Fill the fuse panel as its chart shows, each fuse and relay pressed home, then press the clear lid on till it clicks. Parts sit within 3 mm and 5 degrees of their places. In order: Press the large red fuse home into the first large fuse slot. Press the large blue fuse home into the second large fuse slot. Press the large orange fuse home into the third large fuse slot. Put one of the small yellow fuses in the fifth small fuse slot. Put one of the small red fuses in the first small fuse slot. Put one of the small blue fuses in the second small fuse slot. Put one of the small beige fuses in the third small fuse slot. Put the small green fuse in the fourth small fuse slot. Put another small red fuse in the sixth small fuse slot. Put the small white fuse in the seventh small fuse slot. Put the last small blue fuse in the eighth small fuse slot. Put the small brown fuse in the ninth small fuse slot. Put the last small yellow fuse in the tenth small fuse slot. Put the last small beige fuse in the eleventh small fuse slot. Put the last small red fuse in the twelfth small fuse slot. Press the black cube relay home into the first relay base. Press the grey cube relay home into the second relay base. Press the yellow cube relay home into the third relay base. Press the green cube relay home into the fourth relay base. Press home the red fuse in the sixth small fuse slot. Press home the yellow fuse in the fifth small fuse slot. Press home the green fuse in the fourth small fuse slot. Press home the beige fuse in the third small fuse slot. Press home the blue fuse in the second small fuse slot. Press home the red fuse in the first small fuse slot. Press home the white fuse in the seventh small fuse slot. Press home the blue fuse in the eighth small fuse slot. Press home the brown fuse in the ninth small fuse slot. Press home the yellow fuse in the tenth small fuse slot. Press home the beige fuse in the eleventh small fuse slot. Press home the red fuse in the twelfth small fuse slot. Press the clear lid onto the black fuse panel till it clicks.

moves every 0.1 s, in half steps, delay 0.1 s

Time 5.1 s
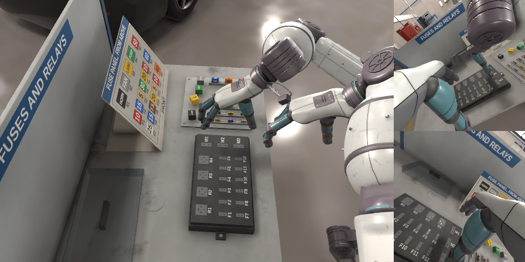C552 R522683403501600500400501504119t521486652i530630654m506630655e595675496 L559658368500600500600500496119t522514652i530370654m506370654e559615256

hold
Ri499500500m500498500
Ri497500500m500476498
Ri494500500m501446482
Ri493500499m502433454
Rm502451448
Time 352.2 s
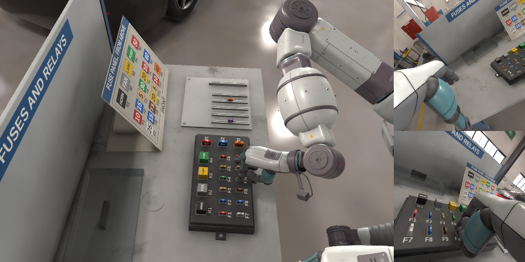C552 R533712375468594509420468551000t530554600i526560654m508554593e570640466 L556658286500600500600500496119t522514652i530370654m506370654e610651183

R502478532500510500500i500502501e522484518
R502492542500514500500
R502506540500514498500i500501500
R500514529
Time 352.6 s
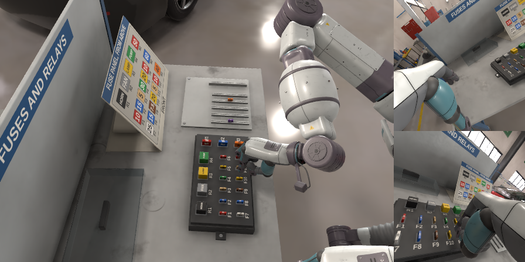C552 R534708382470595511424469557000t530554600i526561654m508554593e575639471 L556658286500600500600500496119t522514652i530370654m506370654e610651183

R499524515502504500500
R501530504
R502532498
R502532500i500501501e491512494
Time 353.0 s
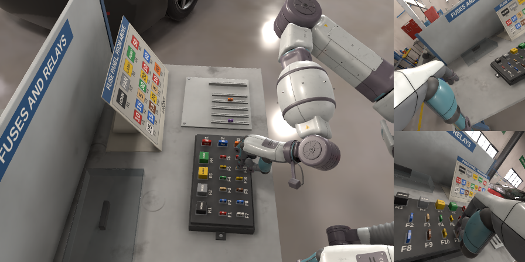C552 R534712384470595512425469559000t530554600i526561654m508554593e574642472 L556658286500600500600500496119t522514652i530370654m506370654e610651183

R500530500i500501500
Ri500498500
Ri500497499
hold
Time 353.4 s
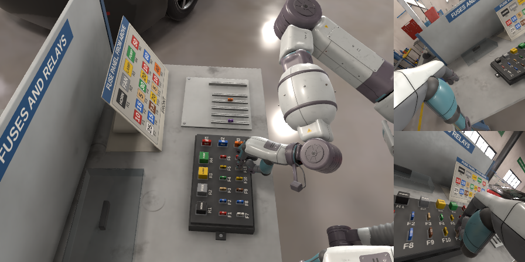C552 R534712384468594513426467559000t530555600i525565655m508554593e574641471 L557657285500600500600500496119t522514652i530370654m506370654e610651183

hold
R496512503i501495499
R497496505i501494498
R496482511497502496500i501493498
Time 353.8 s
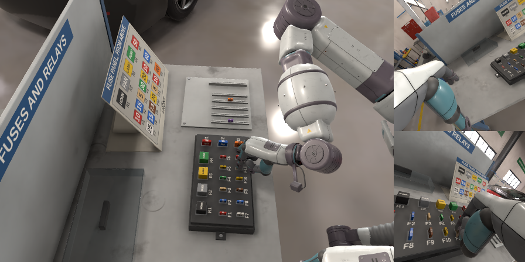C552 R534712384469594513426468559000t530555600i525563655m508554593e574641471 L557658286500600500600500496119t522514652i530370654m506370654e609651183

R499472516498506498500i501493498e519482515
R502478530500510498500i500499500
R502492542500514500500i500501500
R502506540500514500500
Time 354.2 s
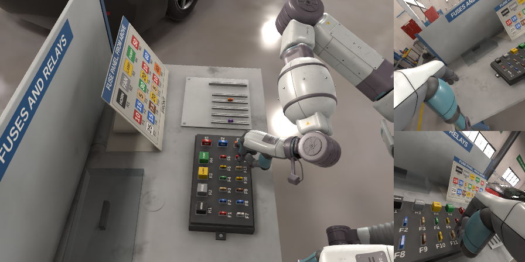C552 R534708389471595513428469562000t530554600i526559653m508554593e579640476 L556658286500600500600500496119t522514652i530370654m506370654e610651183

R500514529500510500500
R498524513i500501500
R501530504e493512497
R502532500e491510494
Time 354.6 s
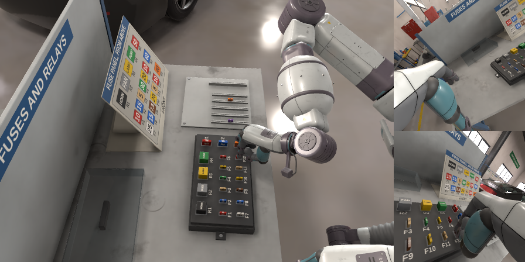C552 R534711394472595515432469567000t530554600i526560654m508554593e579642477 L556658286500600500600500496119t522514652i530370654m506370654e610651183

R502536500i500501500
R498530500
hold
hold
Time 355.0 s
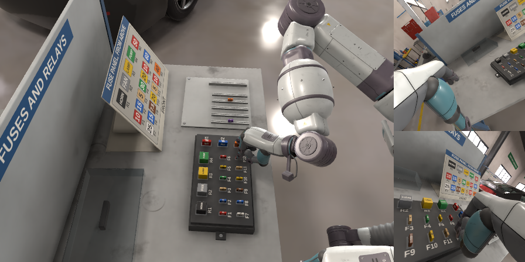C552 R534712394470594515433468566000t530554600i526562654m508554593e578642477 L557657285500600500600500496119t522514652i530370654m506370654e610651183

R496508503i500499500
R496488503
R495476503496500491500i500498499
R496468503493500483500i500498499e526480519
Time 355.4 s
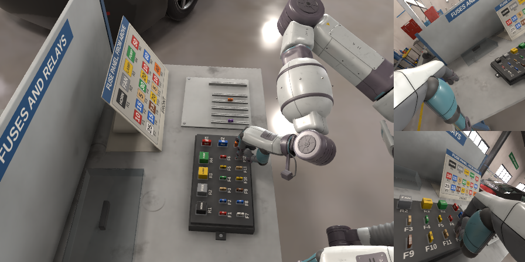C552 R534711394473595515432470567000t530554600i526560654m508554593e580642478 L556658286500600500600500496119t522514652i530370654m506370654e609651183

R496472501487498476500i500499500
R496478503484498471500i500499500
R493478504484498469500
R493470504486500470500i500499500
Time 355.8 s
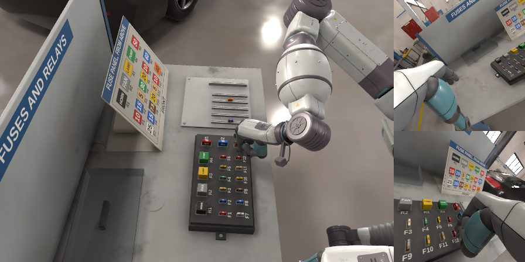C552 R534706394488599506428487568000t530555600i526560654m508554593e584640481 L556658286500600500600500496119t522514652i530370654m506370654e610651183

R494464501490500480500i500501500
R500462500494500491500i500499500e515482505
R500476500
R500490500
